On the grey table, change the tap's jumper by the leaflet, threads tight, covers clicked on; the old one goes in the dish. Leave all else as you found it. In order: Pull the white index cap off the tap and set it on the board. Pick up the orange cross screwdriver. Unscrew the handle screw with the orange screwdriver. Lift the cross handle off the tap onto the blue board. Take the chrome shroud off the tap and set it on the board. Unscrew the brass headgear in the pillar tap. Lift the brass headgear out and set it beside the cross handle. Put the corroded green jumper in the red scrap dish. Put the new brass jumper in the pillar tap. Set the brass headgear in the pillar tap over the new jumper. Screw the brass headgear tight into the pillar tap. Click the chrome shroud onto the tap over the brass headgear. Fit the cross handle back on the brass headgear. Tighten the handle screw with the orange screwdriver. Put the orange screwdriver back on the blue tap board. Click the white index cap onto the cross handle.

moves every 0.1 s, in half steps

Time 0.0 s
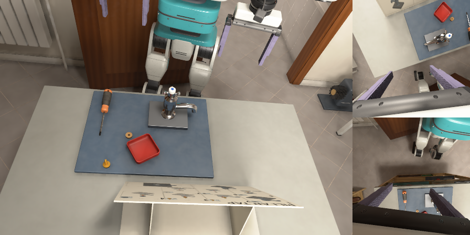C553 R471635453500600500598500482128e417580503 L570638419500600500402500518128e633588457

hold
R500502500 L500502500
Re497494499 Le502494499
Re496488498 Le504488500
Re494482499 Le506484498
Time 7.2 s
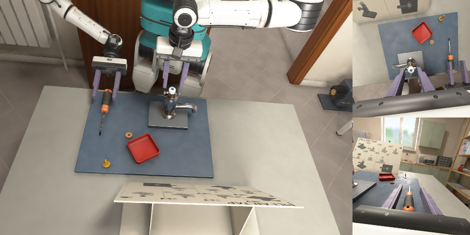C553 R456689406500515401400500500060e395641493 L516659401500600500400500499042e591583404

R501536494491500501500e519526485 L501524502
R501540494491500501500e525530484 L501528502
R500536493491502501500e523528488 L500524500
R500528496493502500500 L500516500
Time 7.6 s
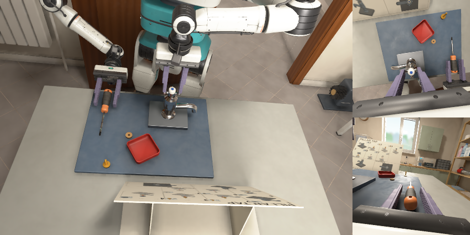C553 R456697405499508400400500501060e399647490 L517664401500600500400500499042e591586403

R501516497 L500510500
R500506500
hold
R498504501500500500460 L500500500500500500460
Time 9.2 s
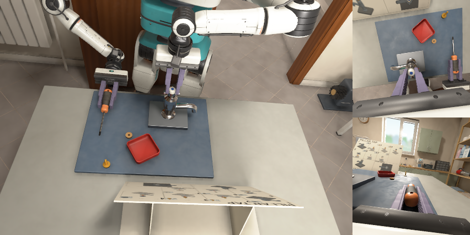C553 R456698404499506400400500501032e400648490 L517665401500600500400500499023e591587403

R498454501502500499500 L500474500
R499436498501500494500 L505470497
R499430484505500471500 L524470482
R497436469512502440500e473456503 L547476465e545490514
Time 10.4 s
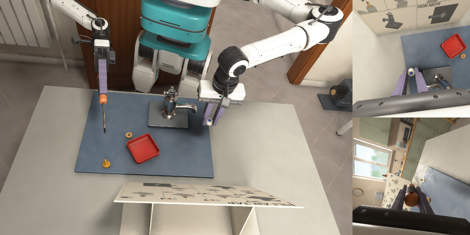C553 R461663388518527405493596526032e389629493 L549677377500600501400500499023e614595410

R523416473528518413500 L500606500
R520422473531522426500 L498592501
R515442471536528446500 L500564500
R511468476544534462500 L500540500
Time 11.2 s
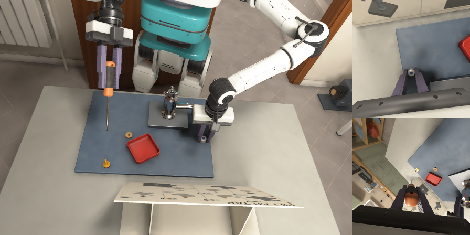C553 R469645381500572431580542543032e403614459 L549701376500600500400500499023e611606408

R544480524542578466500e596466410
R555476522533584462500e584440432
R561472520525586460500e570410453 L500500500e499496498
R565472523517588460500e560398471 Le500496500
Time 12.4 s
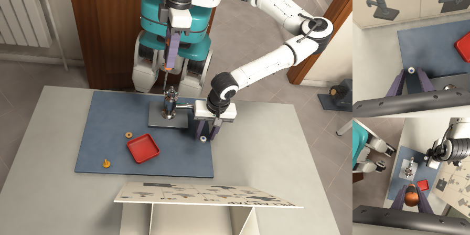C553 R511630398497600493511494401032e449578438 L550694376500600499400500499048e613602409

R532492520510542494500e525478505 L524402497502500499500
R520494513507526496500e516490502 L534398494
R512496507503514498500e507498500 L538404492
R503498501502504499500e503500501 L536414493
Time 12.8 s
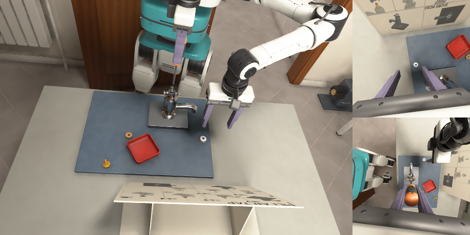C553 R517628401500600499487499401032e453575438 L556672375500600500400500499076e620593414

L527438494
L517462496
R500500500500500500500 L508484497
hold
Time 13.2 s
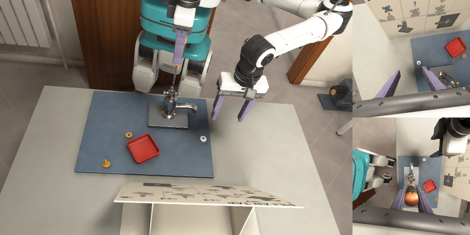C553 R517628401500600500487500401032e453575439 L561662374500600500400500499076e623591417

R500500500 L500500500
hold
R500502500
R499510498
R497518499
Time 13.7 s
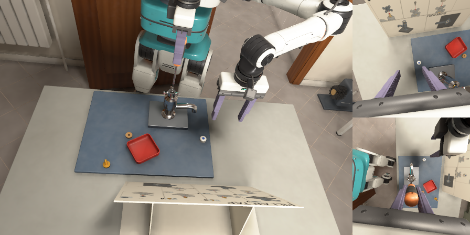C553 R517630401500600500487500401032e453576438 L561662374500600500400500499076e623591417

R497518499
R500514500
R500514500
R500514500500492500500
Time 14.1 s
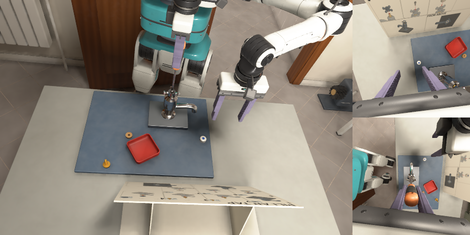C553 R517633401500600500487500401032e452578438 L561662374500600500400500499076e622591417

R500508500500452500500
R500506500500408500500
R500508500500388500500e500512496
R500506500500382500500e500512496
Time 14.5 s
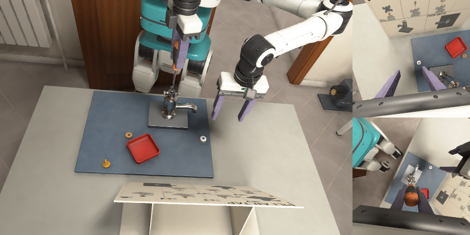C553 R516633401500600500544500410032e452580437 L561662374500600500400500499076e622591416

R500506500501382502500
R500506500501384502500
R497506499500384500500e502508496
R497508499500384500500
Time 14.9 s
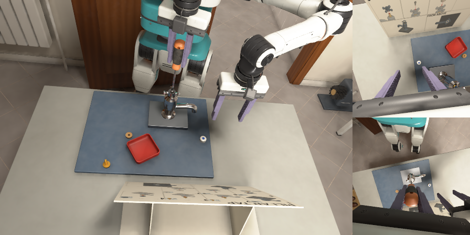C553 R517633401500600500597500477032e452582436 L561662374500600500400500499076e622591416

R499508498498384501500
R500506500498382501500e501508497
R499506498498384501500e501488502
R499508498500384500500
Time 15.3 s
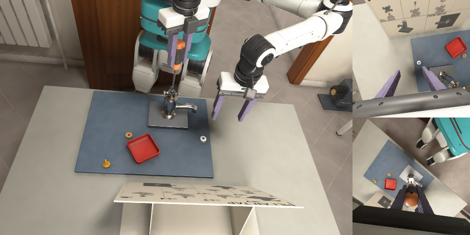C553 R516633401500600500579500561032e452583436 L561662374500600500400500499076e622591416

R499508498500384500500e501508497
R500506500498384501500e501508497
R500506500498384501500e503504498
R499506498498382501500e501490502
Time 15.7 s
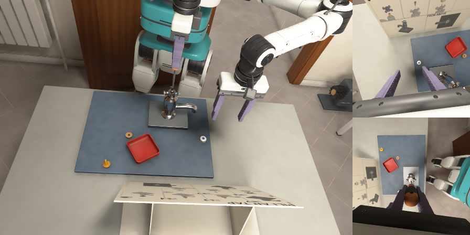C553 R516633401500600500504500600032e452584436 L561662374500600500400500499076e622591416

R499506498500382500500
R499508498500384500500e499506498
R500506500500384500500e501508497
R500506500500384500500
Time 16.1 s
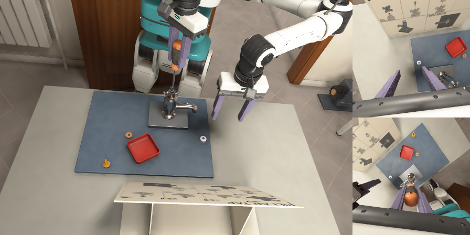C553 R516633401500600500425500566032e452583436 L561662374500600500400500499076e622591416

R500506500500384500500e498496501
R500506500500384500500e499490503
R500508500500384500500
R500506500500382500500e501510497
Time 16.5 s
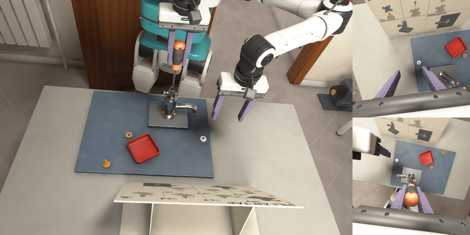C553 R516633401500600500401500484032e452583436 L561662374500600500400500499076e622591416

R500506500500382500500
R500506500500392500500
R500500500501432502500
R500492500501484502500
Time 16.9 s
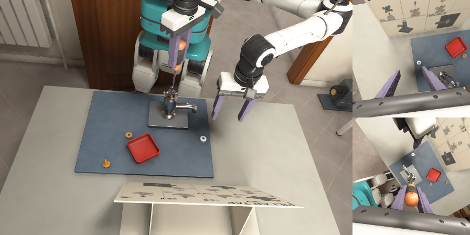C553 R516633401500600500437500422032e452585436 L561662374500600500400500499076e622591417

R500488500500544500500e502484503
R500490500500592500500e500480504
R500496500500610500500e499486503
R500498500500612500500
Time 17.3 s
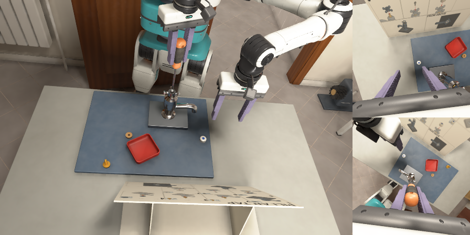C553 R516632401500600500405500468032e452582436 L561662374500600500400500499076e622591416

R500500500500612500500
R500500500500614500500e499484506
R500500500500614500500
R500498500500614500500
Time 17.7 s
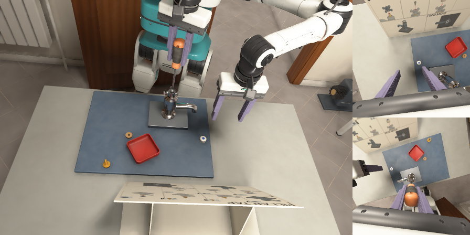C553 R516632401500600500414500551032e452580437 L561662374500600500400500499076e622591416

R500498500500614500500e499486506 L500500500
R500498500500614500500
R500500500500612500500
R500500500500612500500e500484504
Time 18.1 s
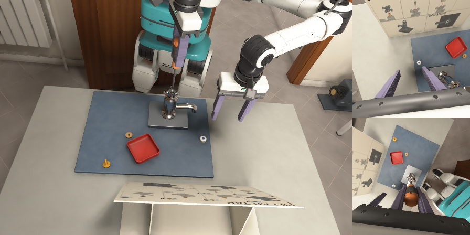C553 R516631401500600500484500599032e452577438 L561662374500600500400500499076e623591417

R500500500500614500500
R500500500500614500500e503480508
R500500500502614499500
R500498500502614499500
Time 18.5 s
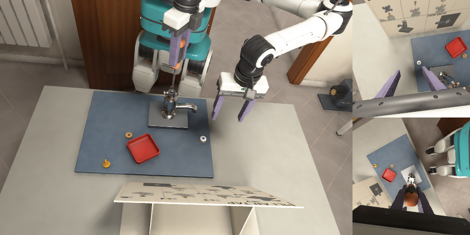C553 R516632401500600500565500576032e452573439 L561662374500600500400500499076e623591417

R500498500500614500500e503480508
R500500500500614500500
R501500502500612500500
R500500500500612500500
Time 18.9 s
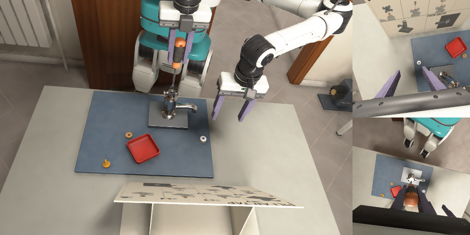C553 R516631401500600500600500499032e453569441 L561662374500600500400500499076e623591417

R500500500500614500500
R500500500500606500500
R500498500500566500500e503486508
hold
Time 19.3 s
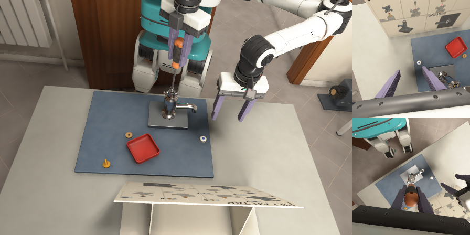C553 R516632401500600500575500433032e454567442 L561662374500600500400500499076e623591416

hold
hold
R500504500500500500500
R500508500
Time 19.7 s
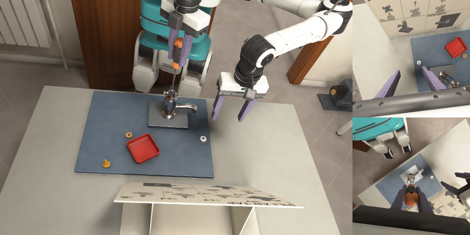C553 R516632401500600500574500432032e454566442 L561662374500600500400500499076e623591416

R500512500
R500512500500494500500
R500508500500454500500
R500506500500410500500e495518492
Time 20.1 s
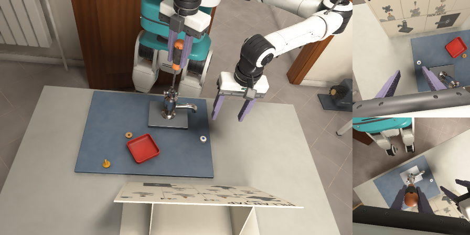C553 R517633401500600500588500452032e453568442 L561662374500600500400500499076e623591416

R500506500500390500500
R500506500500386500500e495522492
R500506500500386500500
R500506500500386500500e497520492
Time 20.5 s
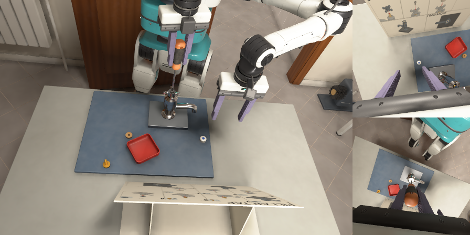C553 R517633401500600500594500535032e452572440 L561662374500600500400500499076e623591417

R499506498500386500500
R500506500500386500500
R500506500500386500500e498516494
R500506500500386500500
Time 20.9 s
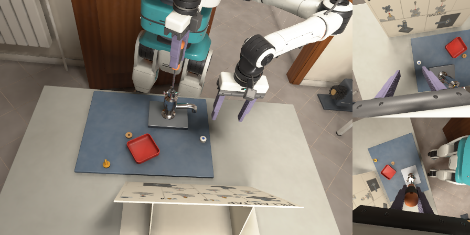C553 R516633401500600500535500594032e452576438 L561662374500600500400500499076e623591417

R500506500500386500500
R500506500500386500500e498516494
R500506500500386500500
R500506500500386500500
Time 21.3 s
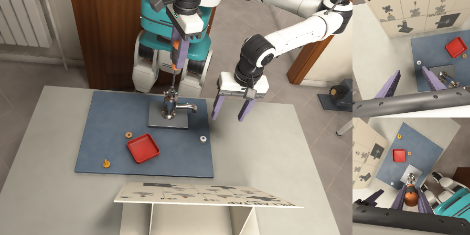C553 R516633401500600500451500587032e452579437 L561662374500600500400500499076e623591416

R502506499500386500500e501512497
R500506500500386500500
R500506500500386500500
R500506500500386500500e496516498
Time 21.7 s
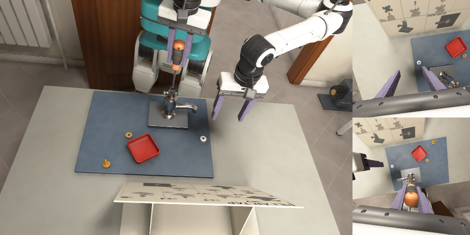C553 R516633401500600500402500520032e452582436 L561662374500600500400500499076e623591416

R500506500500386500500
R500506500500386500500e499510498
R500506500500386500500
R500506500500394500500
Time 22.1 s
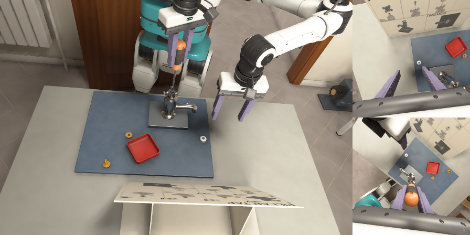C553 R516633401500600500421500439032e452584436 L561662374500600500400500499076e623591417

R502498499500434500500
R502492499500484500500
R500490500500544500500e502482503
R500490500500592500500e495466510
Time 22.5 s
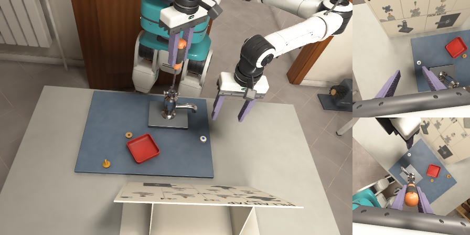C553 R517632401500600500417500445032e453584436 L561662374500600500400500499076e623591417

R499494498500610500500e498462511
R500498500500612500500
R500500500500614500500
R498500501500614500500e500484504
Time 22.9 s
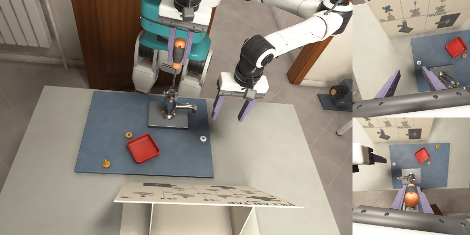C553 R517631401500600500404500528032e453578437 L561662374500600500400500499076e623591417

R498500501500612500500
R500498500500612500500
R500500500500614500500e502482506
R500500500500614500500
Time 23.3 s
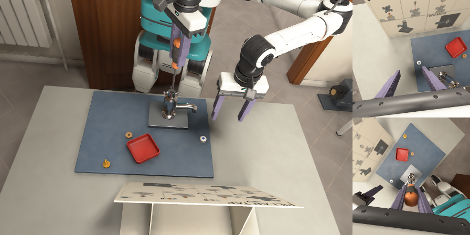C553 R516631401500600500459500591032e452575439 L561662374500600500400500499076e623591417

R500498500500614500500
R500500500500614500500e501482509
R501500502500614500500
R501498502500612500500e504478509
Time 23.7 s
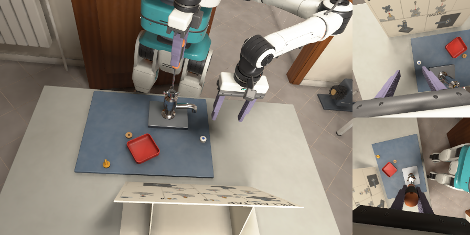C553 R516631401500600500544500590032e453571440 L561662374500600500400500499076e623591416

R500498500500612500500
R500500500502614499500
R502500499502614499500
R500500500500614500500
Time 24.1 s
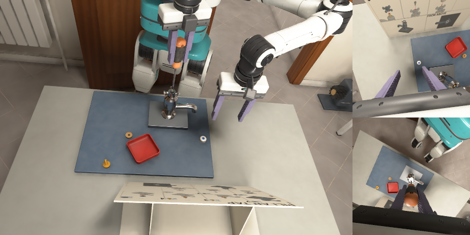C553 R517631401500600500597500525032e454567442 L561662374500600500400500499076e623591416

R500500500500614500500e506478513
R500498500500614500500
R500498500500614500500e509476513
R500500500500604500500
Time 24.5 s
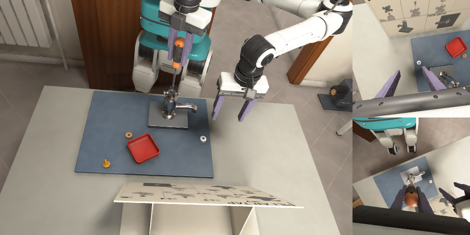C553 R516631401500600500581500442032e455563445 L561662374500600500400500499076e623591417

R500500500500564500500
R500500500500522500500
R500500500500504500500
hold
hold
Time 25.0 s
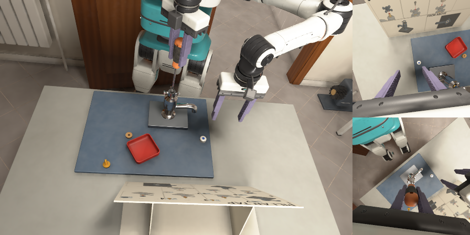C553 R517631401500600500569500427032e456561445 L561662374500600500400500499076e623591416

R500508500
R501518502500492500500
R500514500500452500500e494510494
R500506500500410500500e492516491
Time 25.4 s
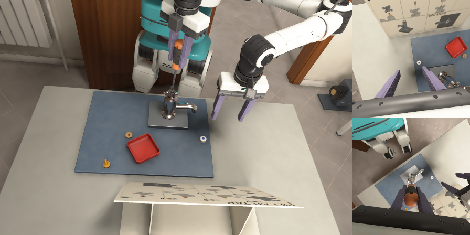C553 R517633401500600500579500439032e456562445 L561662374500600500400500499076e623591416

R500506500500390500500
R500506500500386500500e490526488
R499506498500386500500
R499506498500386500500e491524489
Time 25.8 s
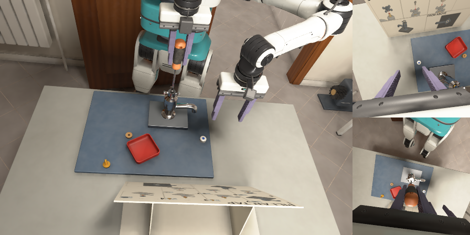C553 R517633401500600500598500519032e454567442 L561662374500600500400500499076e623591417

R499506498500386500500
R499506498500386500500e494522490
R499506498500386500500
R500506500500386500500e495520492
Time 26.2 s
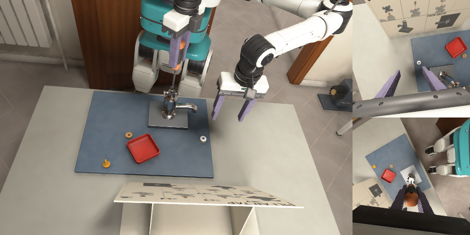C553 R517633401500600500549500587032e453572440 L561662374500600500400500499076e623591417

R500506500500386500500
R499506498500386500500e496518493
R499506498500386500500
R499506498500388500500
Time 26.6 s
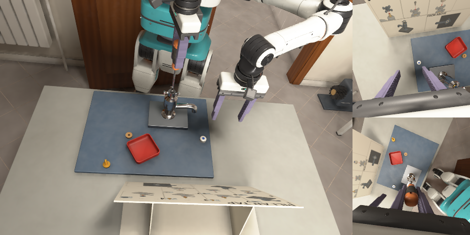C553 R516633401500600500466500594032e452576438 L561662374500600500400500499076e623591417

R500506500500388500500e497516495
R500506500500386500500
R500506500500386500500
R499506498500386500500e501514494
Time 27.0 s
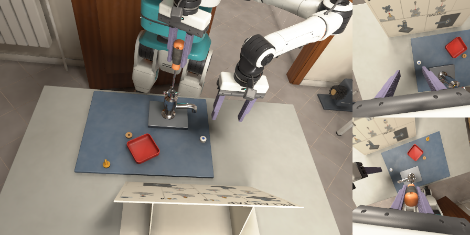C553 R516633401500600500407500536032e452579437 L561662374500600500400500499076e623591417

R499506498500386500500
R500506500500386500500
R500506500500386500500e498514497
R500506500500394500500
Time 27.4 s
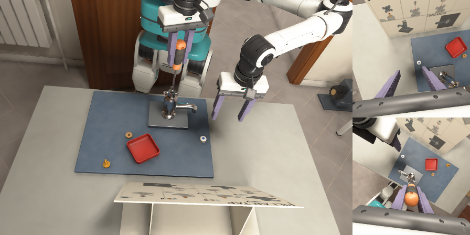C553 R517633401500600500412500452032e452582436 L561662374500600500400500499076e623591417

R500498500500434500500
R500492500502484499500
R499490498502544499500e502486503
R499492498500590500500e499482506
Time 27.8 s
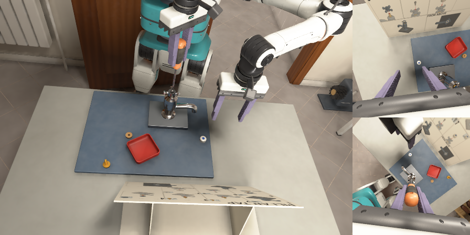C553 R516632401500600500419501441032e452581437 L561662374500600500400500499076e623591417

R500494500500610500500e500484504
R500498500500614500500
R500500500500614500500
R500498500500612500500e500484504
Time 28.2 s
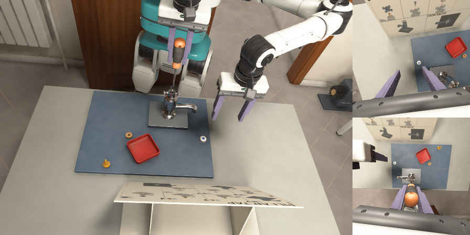C553 R517631401500600500403501522032e452579437 L561662374500600500400500499076e623591417

R500498500501612502500
R500500500500614500500e502482506
R500500500500614500500
R498500501500614500500
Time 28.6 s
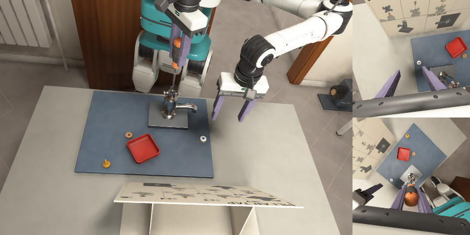C553 R516631401500600500454500589032e452575439 L561662374500600500400500499076e623591417

R500500500500614500500e503480508
R501500502500612500500
R501498502500612500500
R500500500502614499500e503480508
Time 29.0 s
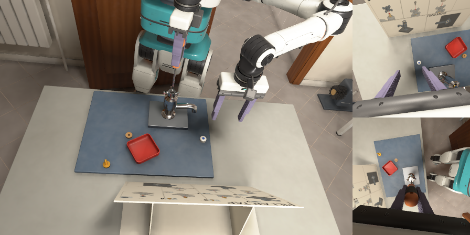C553 R517631401500600499538501593032e453572440 L561662374500600500400500499076e623591417

R500500500502614499500
R500498500500614500500
R500498500500614500500e509476511
R500500500500614500500
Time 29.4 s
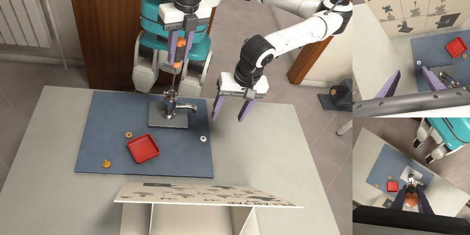C553 R516631401500600500595500530032e454567442 L561662374500600500400500499076e623591416

R500500500500614500500
R500500500500612500500e509476513
R500498500500612500500
R500498500500606500500
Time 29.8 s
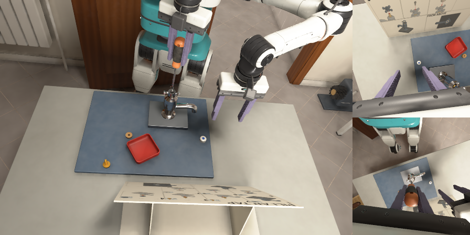C553 R516631401500600500584500446032e456562445 L561662374500600500400500499076e623591416

R500500500499566498500
R500500500499522498500
hold
hold
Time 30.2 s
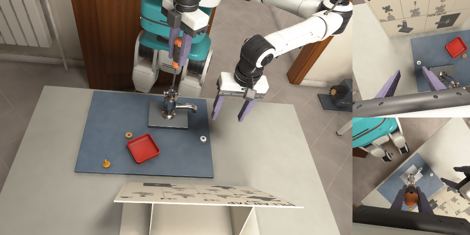C553 R516631401500600500565500424032e456561446 L561662374500600500400500499076e623591416

R501510502e506496501
R501518502501492502500e503502498
R498514501501452502500e496514491
R498506501500408500500e490522488
